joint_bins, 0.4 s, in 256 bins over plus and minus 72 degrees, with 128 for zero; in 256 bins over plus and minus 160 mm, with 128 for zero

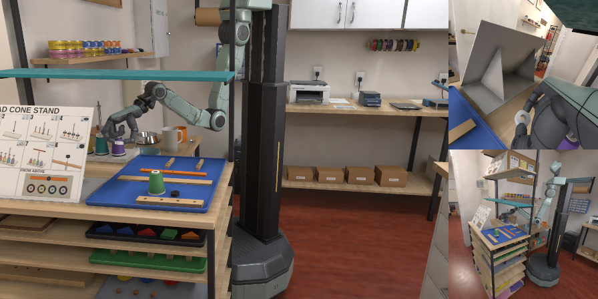R joints -5 12 112 -3 -75 34, 687 77 954, 28 31 -91, 91 -39 15, 13, tips 22 33 129, 23 78 131, 8 53 76, -13 51 68. Torso joints 647. Base. Camera 1096 1293 1327, -57 -76 -31, -80 60 0

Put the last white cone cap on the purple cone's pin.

143 134 135 134 103 113 0 128 128 128 128 128 128 128 128 128 128 128 128 128 128 128 128
